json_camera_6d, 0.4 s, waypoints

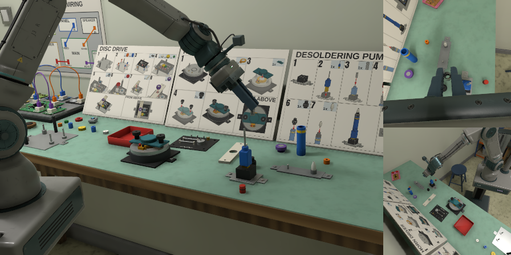R 156 -61 1162, 66 75 3, -33 34 -88, 12. Base. Camera 518, -8 -94 -32
{"arm": {"position": [0.156, -0.061, 1.162], "rotation": [0.671, -0.573, -0.471, -0.333, 0.336, -0.881], "gripper": 0.012}, "base": [0.000, 0.000, 0.000]}

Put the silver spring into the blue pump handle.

{"arm": {"position": [0.112, -0.040, 1.135], "rotation": [0.697, -0.590, -0.408, -0.250, 0.333, -0.909], "gripper": 0.008}, "base": [0.000, 0.000, 0.000]}
